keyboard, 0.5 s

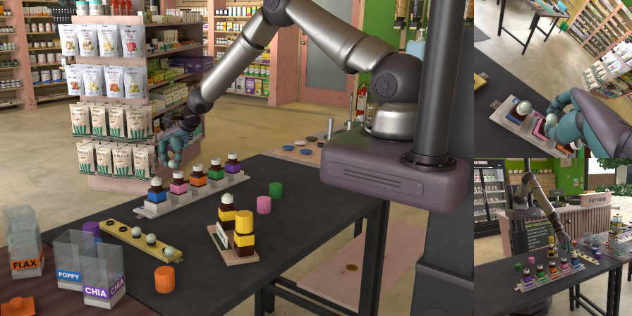R -198 442 1334, 0 100 0, -77 0 64, 20, tips 15 29 124, 24 62 125, 6 64 125, -10 41 61, -22 40 55. Base. Camera 582, 0 30 95, 100 0 0

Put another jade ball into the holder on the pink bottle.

> d6 f16 w11 x15
